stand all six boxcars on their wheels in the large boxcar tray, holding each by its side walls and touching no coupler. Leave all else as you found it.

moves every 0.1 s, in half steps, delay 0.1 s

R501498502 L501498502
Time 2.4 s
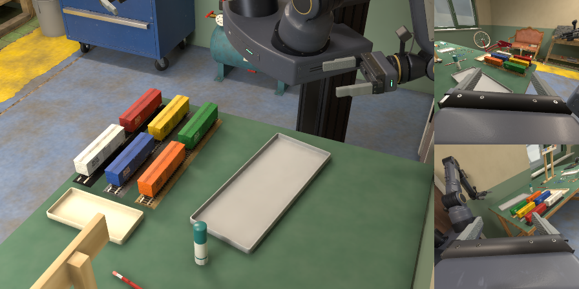C538 R442641587558509419420529447110e453578663 L562649494401512492492505600110e598568515

hold
L496502498500500497500
L486508490504500495500
L476512483506500491500e493494505
L465514478506500488500e491488509
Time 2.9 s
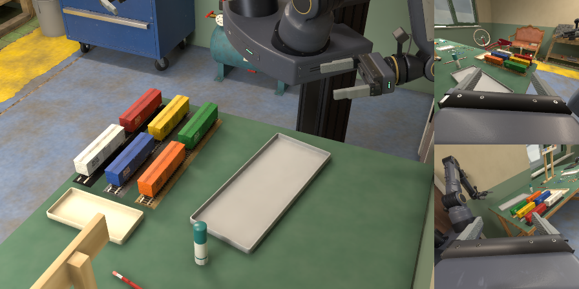C538 R442641587558509419420529447110e453578663 L560650492401515492492503600110e597568515

L458516471508498484500e487486509
L447518464509496481500e481482508
L439518460511494477500e481480511
L433514457513490476500e479478515
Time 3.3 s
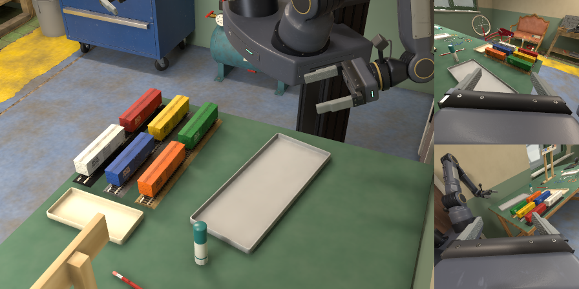C538 R442641587557509419420529447110e453578663 L549654485404527492491498600110e594566516

L426510454513488476500e476478517
L423506457513484476500e474478519
L419500459513480476500e475476520
L420494466513476476500e475474523
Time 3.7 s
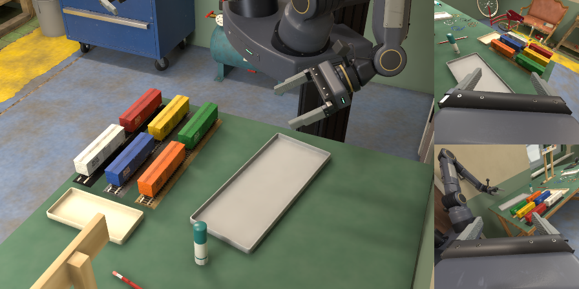C538 R442641587557509419420529447110e453578663 L533656476411545487481491598110e590561519

L419486472511474477500e473474524
L423482478511472480500e474476526
L429478486509470481500e477478526
L433474496508468484500e478480528
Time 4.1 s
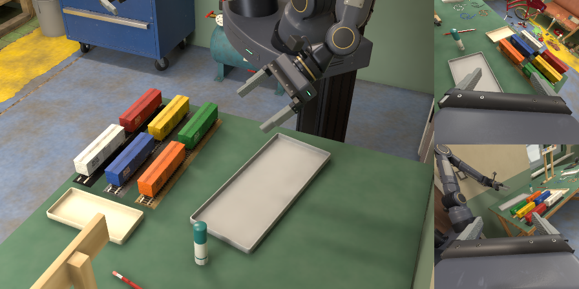C538 R442641587557509419420529447110e453578663 L515654470423559475460487591110e585556524

L439470504505468487500e480480527
L448468510504470488500e481482526
L457468516503472490500e483484524
L466470517500474493500e486488522
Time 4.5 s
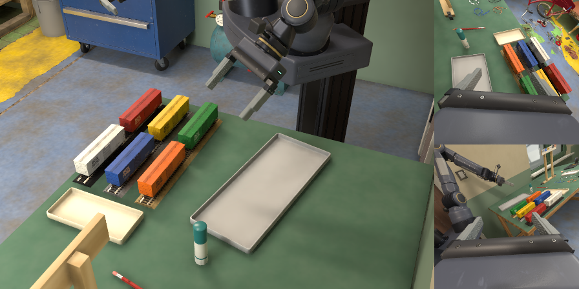C538 R442641587558509419420529447110e453578663 L503648471437568462440488579110e580552530

L474474519499476496500e489490520
L479476519499480496500e490492517
L484478519498482497500e492494513
L490484514499486498500
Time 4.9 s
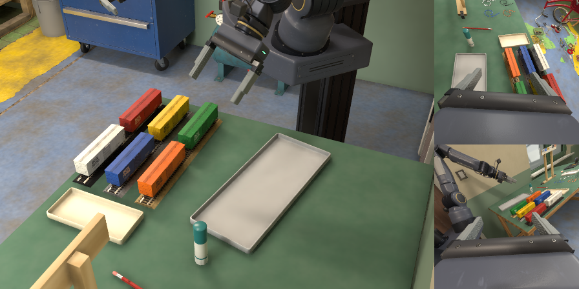C538 R442641587558509419420529447110e453578663 L497643475447570452427491568110e578550534

L494488509499492498500
hold
L500496503498498501500
hold
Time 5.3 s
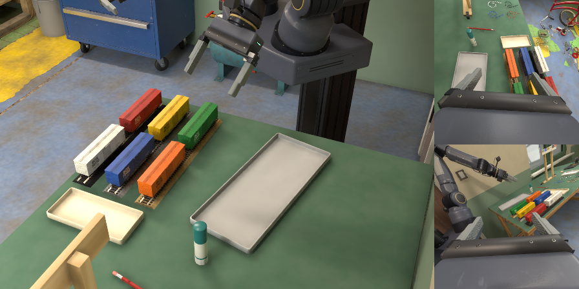C538 R442641587558509419420529447110e453578663 L496641476451570448423493563110e577549536

hold
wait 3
L504498502
hold
L504498502
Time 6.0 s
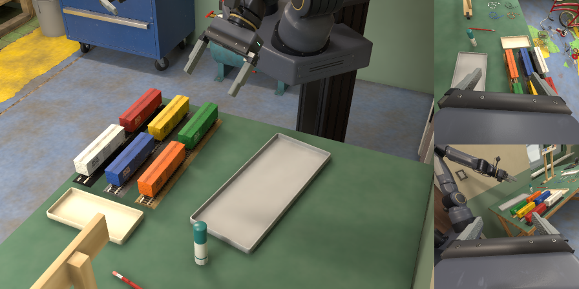C538 R442641587558509419420529447110e453578663 L496641476450570448423492563110e577549536

hold
hold
L486516498504494495460
L469536490507488493460
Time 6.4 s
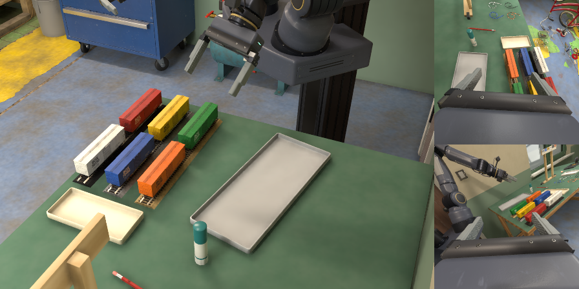C538 R442641587558509419420529447110e453578663 L496641476451570448422493563110e576549537

L451556486510484490460
L441564486512480486500
L436570489513478484460
L440568491510478483472
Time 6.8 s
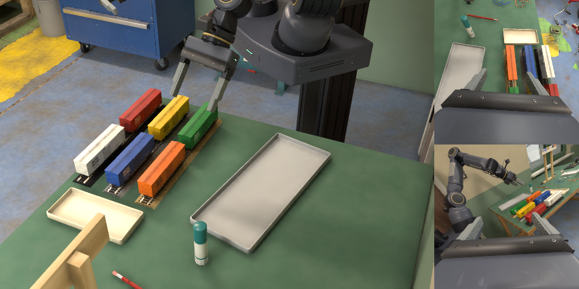C538 R442641586557509419420529447110e453578663 L484653473464578449415495552079e576566508

L454554494508482487500e424570441
L468538496506488491500
L486516498502494496500
L497502500
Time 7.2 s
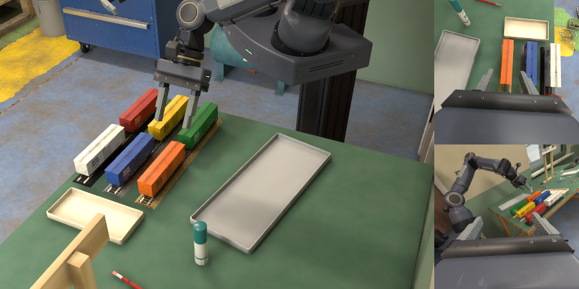C538 R441641587557509419420529447110e453578663 L475664472477584450409500542058e560581494

hold
hold
hold
L492530481
L483562463
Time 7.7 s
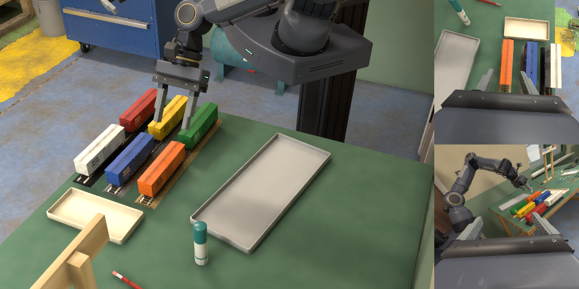C538 R442641587558509419420529447110e453578663 L475664472478583450409500541058e559582494

L480584451
L481580452
L487558465
L492532479498498501474e488536486
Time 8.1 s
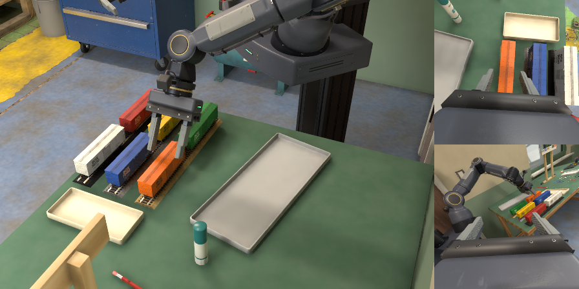C538 R441641587557509419420529447110e453578663 L471680463478584450409500541058e553593488

L497512492
L500504497
hold
hold
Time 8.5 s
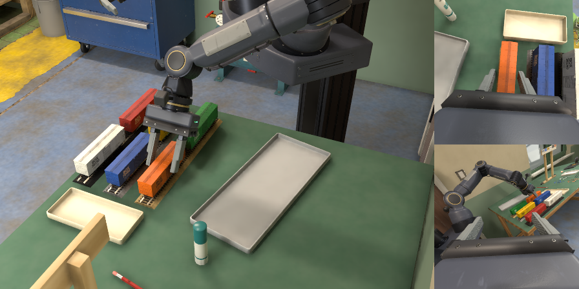C538 R442641587558509419420529447110e453578663 L469684460478583449409500540042e551598486

hold
hold
L501498502500500500496
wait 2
L501480502
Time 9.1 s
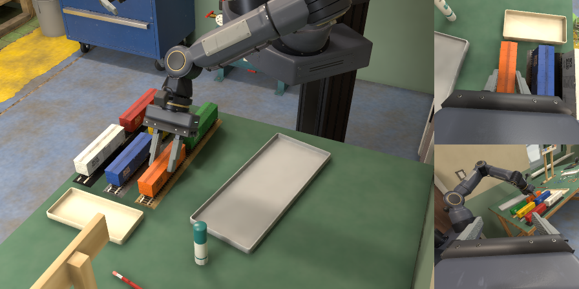C538 R442641587558509419420529447110e453578663 L469684460478583449409500540035e551598486

L504462499
L519448492500502500500
L537444483500504500500
L560456470500506500500
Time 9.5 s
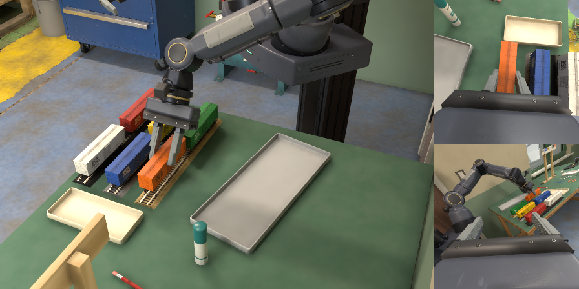C538 R441641587558509419420529447110e453578663 L471678459478583449409500541035e554594488

L577474460500508500500
L587488453500508500500e578480513
L585494454500508500500
L589496452500508500500
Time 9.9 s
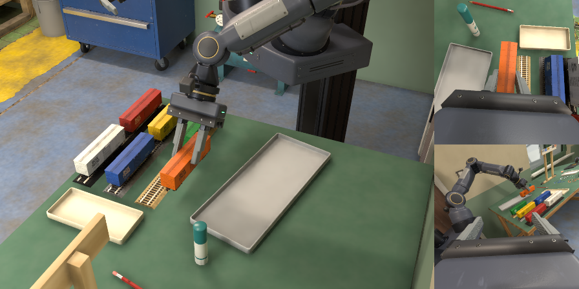C538 R442641587558509419420529447110e453578663 L488672449475584451411500546035e572586492

L585494454500508500500
L588494455500508500500
L588494455498508501500e562500518
L586496456498508501500
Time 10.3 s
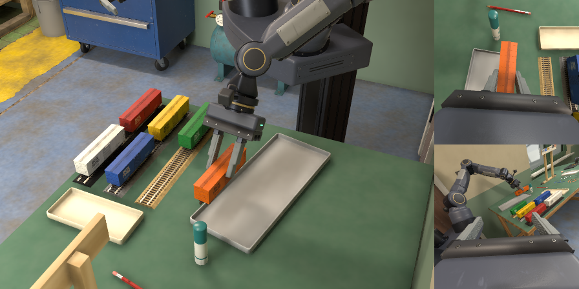C538 R442641587558509419420529447110e453578663 L506672439472584453414500552035e586583496

L585496454500508500500
L568496464500506500500
L549496475500504500500
L525496490
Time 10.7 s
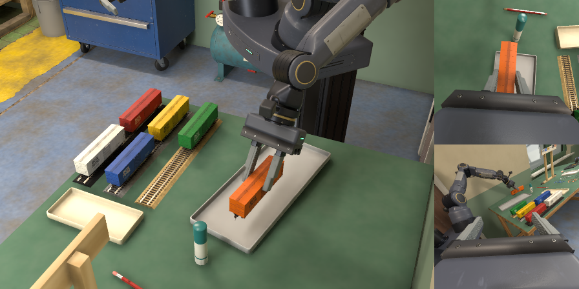C538 R442641587558509419420529447110e453578663 L521671430469584455417500556035e596585499

L509496499499502498500
hold
hold
hold
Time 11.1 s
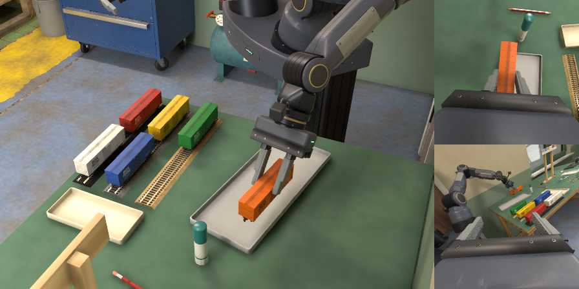C538 R442641587558509419420529447110e453578663 L523671429469584455418500557035e596586499

hold
hold
L500498503
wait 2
L501496504
hold
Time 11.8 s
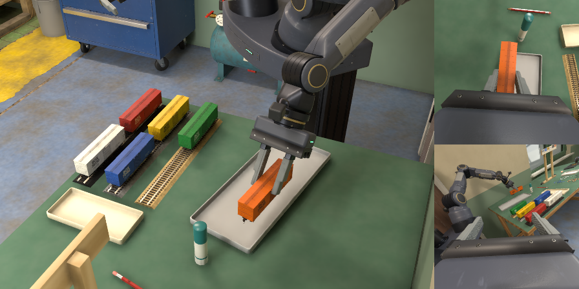C538 R442641587558509419420529447110e453578663 L523671429469584455418500557035e596586499

hold
L501532502
L498564501
L498566501
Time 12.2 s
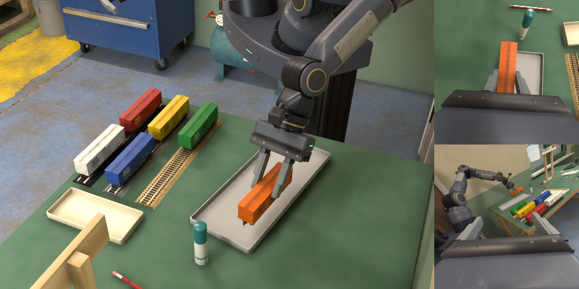C538 R442641587557509419420529447110e453578663 L523676429469584455418500557035e596587498

L500548503
L502526503
L501512502500500500510
L501502502500500500505
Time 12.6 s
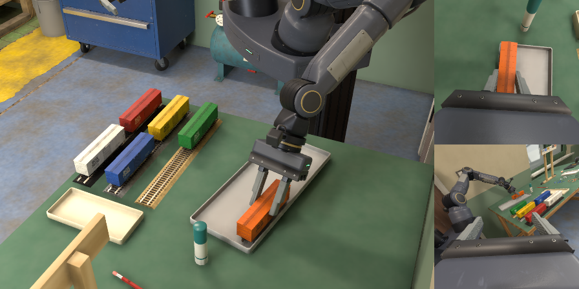C538 R442641586558509419420529447110e453578663 L523686429469584455418500557035e594592494

L502500503
hold
hold
hold
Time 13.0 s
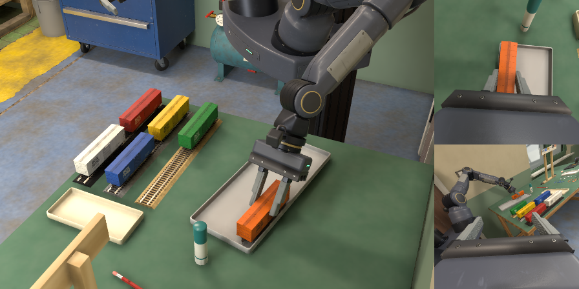C538 R442641587558509419420529447110e453578663 L523686429469584455418500557040e593592494

hold
hold
L501464502e510490510
L496436505
L478430518498498501500
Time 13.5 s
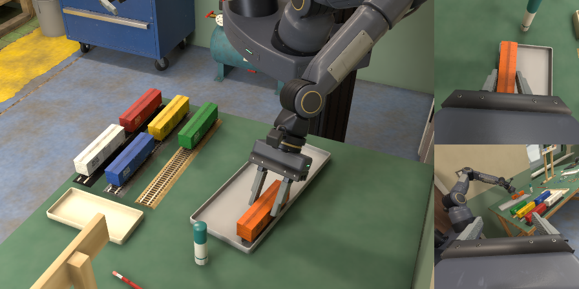C538 R442641586557509419420529447110e453578663 L523684429469584455418500557040e594592494

L453448534498496501518
L429468548498496501500
L416486557498494501500
L409496562498492501500e438496482
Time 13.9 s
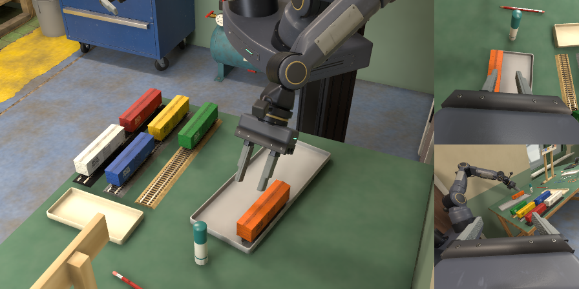C538 R442641587558509419420529447110e453578663 L514673435470583453416500555044e589583497

L406498564498492501500
L409500562498494501500
L409498562498494501500
L409498562498492501500
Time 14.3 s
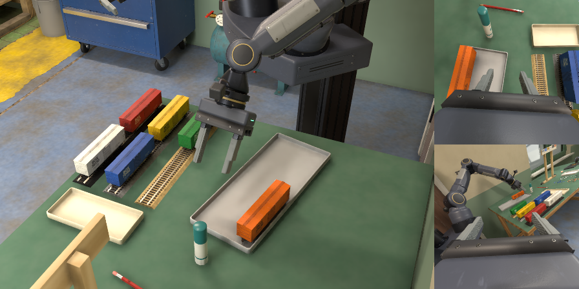C538 R442641587558509419420529447110e453578663 L494673448471582451414500551058e576583494

L409500562498492501500e423528478
L407500563498494501500e418532482
L407498563498494501500e413532488
L411498561498494501500
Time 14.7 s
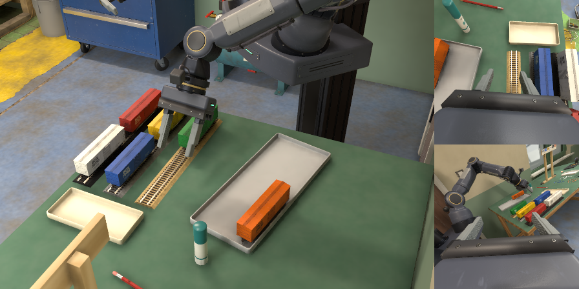C538 R442641587557509419420529447110e453578663 L472673463474581448411500545058e555590489

L414498559498494501500
L428498551498494501500
L451498535
L478498518
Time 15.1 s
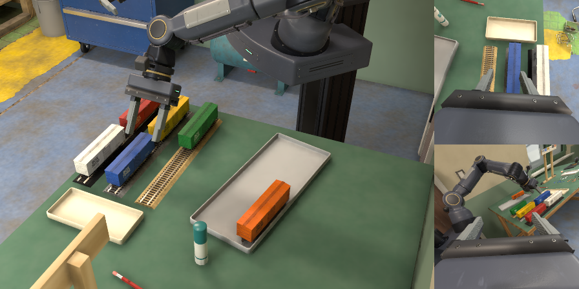C538 R441641587557509419420529447110e453578663 L456673474476581446409500541058e539594491

L495498506
L501500502500500500500
hold
hold
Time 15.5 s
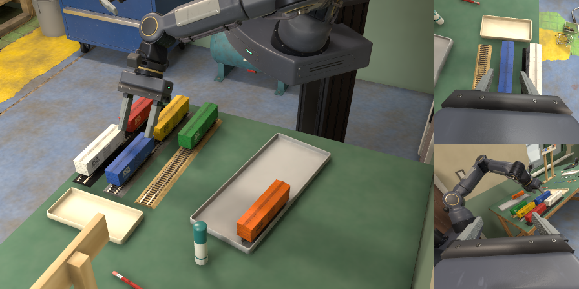C538 R442641587558509419420529447110e453578663 L454673476476581446409500541058e538594491

hold
hold
hold
L503498498
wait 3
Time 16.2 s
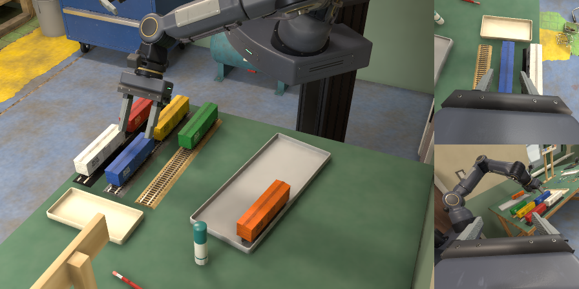C538 R442641587558509419420529447110e453578663 L454673475476581446409500541058e538594491

L493530480
L485560459
L487556460
L491530477500500500474
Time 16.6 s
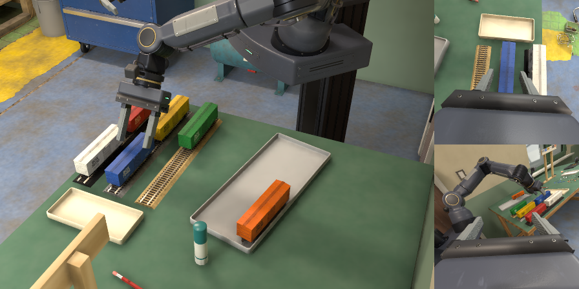C538 R442641587557509419420529447110e453578663 L452679471476581446409500541058e536599490

L497512490
L500504497
hold
L501500502
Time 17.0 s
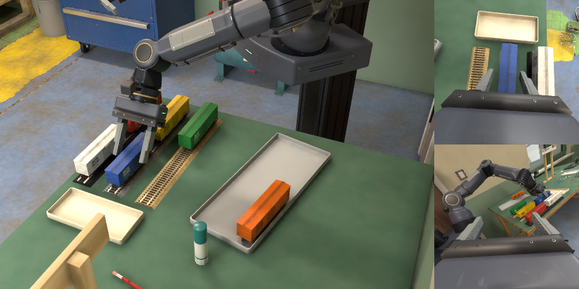C538 R442641587558509419420529447110e453578663 L451684467476581446409500541054e535603489

hold
hold
hold
L501498502500500500495
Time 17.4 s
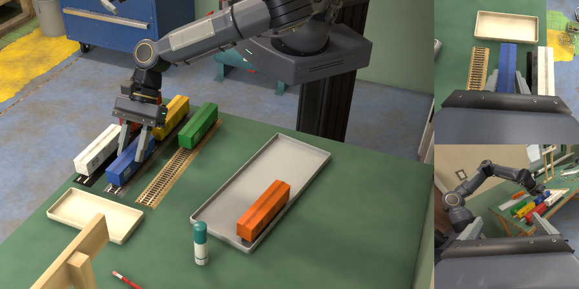C538 R442641587558509419420529447110e453578663 L451684468476581446409500541035e535603489

hold
hold
hold
L503482500e506498498
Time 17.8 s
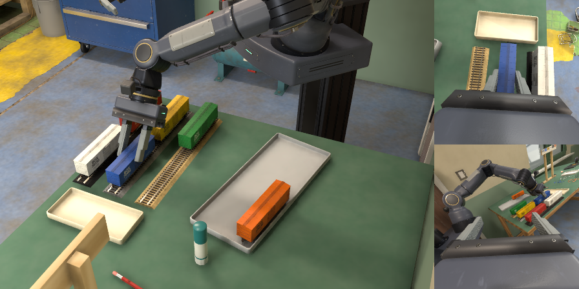C538 R442641587558509419420529447110e453578663 L451684468476581446409501541035e535603489

L506462501e514486500
L523444491
L543442482498504501500
L569456466498506501500
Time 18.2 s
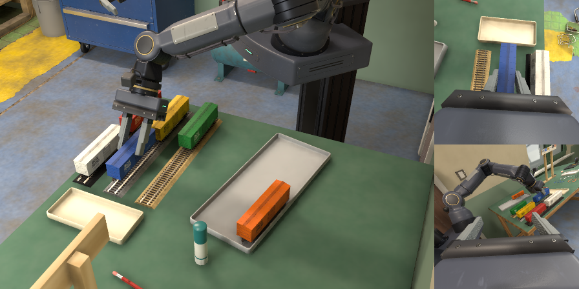C538 R441641587558509419420529447110e453578663 L454676466476581446409500541035e542596489

L588476458500508500500
L599488452500508500500
L601494453500508500500e592474506
L597496453500508500500
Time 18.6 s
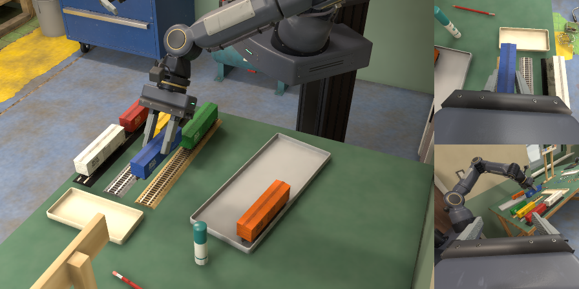C538 R442641587558509419420529447110e453578663 L470671458473581447411500546035e556590489

L597496453500508500500
L598496455500508500500
L598494455500508500500
L597494453500508500500e567484526
